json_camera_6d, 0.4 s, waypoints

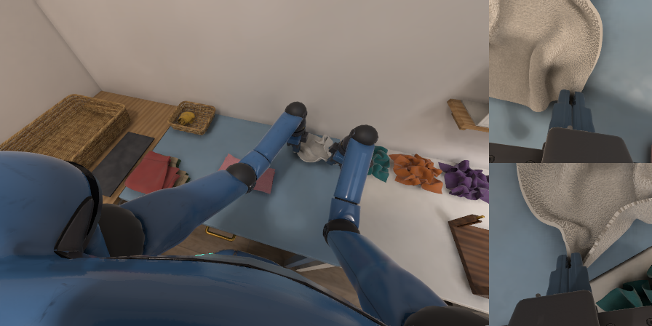R 383 -8 779, -1 35 94, 54 -79 30, 4. L 242 -67 818, 25 52 82, -46 81 -37, 5. Base. Camera 1475, 0 -56 -83
{"right": {"position": [0.383, -0.008, 0.779], "rotation": [-0.845, -0.504, 0.181, 0.535, -0.791, 0.297], "gripper": 0.004}, "left": {"position": [0.242, -0.067, 0.818], "rotation": [0.852, 0.281, -0.442, -0.458, 0.809, -0.369], "gripper": 0.005}, "base": [0.000, 0.000, 0.000]}

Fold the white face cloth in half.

{"right": {"position": [0.379, 0.001, 0.738], "rotation": [-0.916, -0.393, 0.075, 0.400, -0.894, 0.203], "gripper": 0.006}, "left": {"position": [0.229, -0.056, 0.776], "rotation": [0.874, 0.285, -0.394, -0.389, 0.896, -0.213], "gripper": 0.007}, "base": [0.000, 0.000, 0.000]}
